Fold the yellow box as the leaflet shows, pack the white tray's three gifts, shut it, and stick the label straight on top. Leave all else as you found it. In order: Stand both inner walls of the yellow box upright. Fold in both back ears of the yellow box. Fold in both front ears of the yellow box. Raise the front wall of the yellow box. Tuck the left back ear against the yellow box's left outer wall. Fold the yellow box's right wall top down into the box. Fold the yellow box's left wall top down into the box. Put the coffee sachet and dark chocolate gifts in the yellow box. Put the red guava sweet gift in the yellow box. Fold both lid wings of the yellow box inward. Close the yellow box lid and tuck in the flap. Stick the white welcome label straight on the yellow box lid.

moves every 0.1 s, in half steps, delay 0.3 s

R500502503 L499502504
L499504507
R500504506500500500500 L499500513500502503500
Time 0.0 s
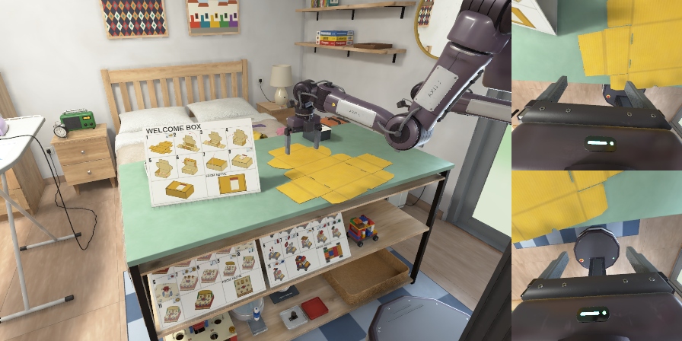C527 R648614508499600499592501538110e717572458 L543608494500600500593500537110e597567432

L498494523500506506500
L497486533502512510500
L496478543503516514500
L496470554505520518500
L499464565505524521500
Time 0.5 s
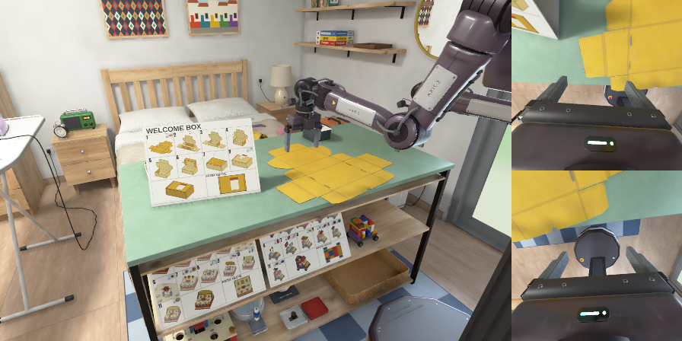C527 R648614508499600499592501538110e717572458 L542607497497600500594503534110e597567432

L504456575506528525500
L513450583508532527500
L523446590509536528500
L533444594511540532500
L547442593511544532500
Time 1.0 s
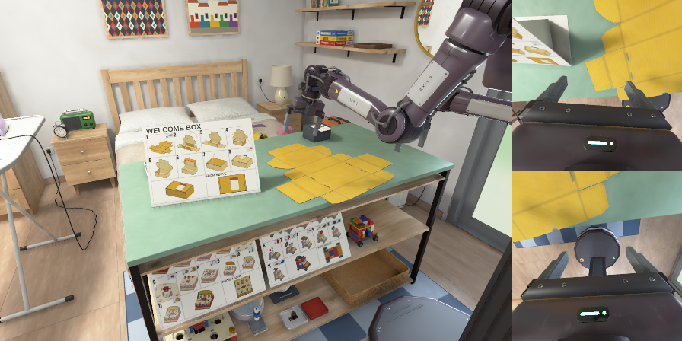C527 R648614508499600499592501538110e717572458 L542595513478597508597521513110e592565435

L562444591511548532500
L576452588510552534500
L592464578508554532500e464488480
L604476565505558530500e457482482
L622492551501566531500e453478483
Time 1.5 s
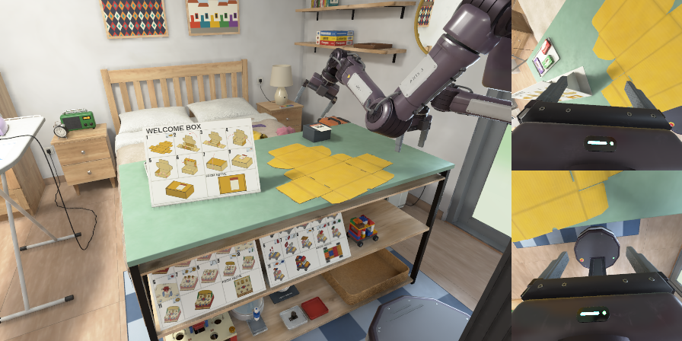C527 R648614508499600499592501538110e717572458 L555579537457585531583550477110e586561439

L624514529497564527500e458482480
L620534506494562521500e460482479
L603542490493554513500e453472480
L565532487500532500500e447460483
L525512496508508483500e446452485
